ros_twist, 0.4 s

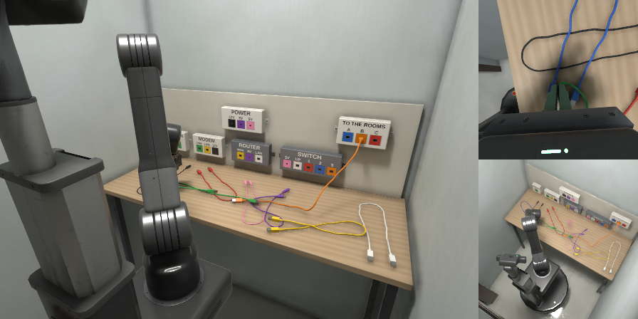R 381 303 42, 2 29 -96, 100 -6 0, 4. Base. Camera -345 -433 555, 81 43 -39, 46 -89 -2

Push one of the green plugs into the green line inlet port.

twist: {linear: {x: 0.001, y: -0.006, z: -0.001}, angular: {x: 0.00, y: 0.00, z: 0.00}}
gripper: {position: 0.000}
cmd_vel: {linear: {x: 0.000, y: 0.000}, angular: {z: 0.000}}
